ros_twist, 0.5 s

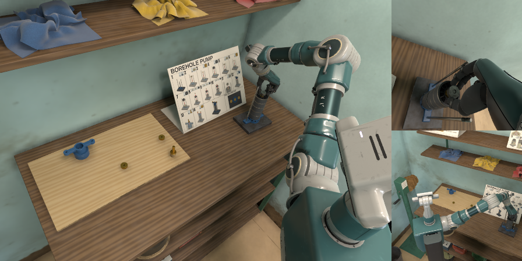R 125 -729 192, 0 -1 -100, -91 -42 0, 22, tips 14 28 124, 24 65 125, 6 64 125, -10 40 65, -21 39 59. Base. Camera 340 260 886, 4 -69 -72, -98 -18 12

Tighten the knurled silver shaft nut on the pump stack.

twist: {linear: {x: 0.000, y: -0.002, z: -0.004}, angular: {x: 0.02, y: 0.01, z: -1.88}}
gripper: {position: 0.004}
thumb: {thumb_x: 0.000, thumb_y: 0.006, thumb_z: -0.002}
index: {index_x: 0.000, index_y: -0.007, index_z: 0.000}
middle: {middle_x: 0.000, middle_y: -0.008, middle_z: -0.002}
ring: {ring_x: 0.000, ring_y: 0.000, ring_z: -0.006}
little: {little_x: 0.002, little_y: 0.002, little_z: -0.008}
cmd_vel: {linear: {x: 0.000, y: 0.000}, angular: {z: 0.000}}
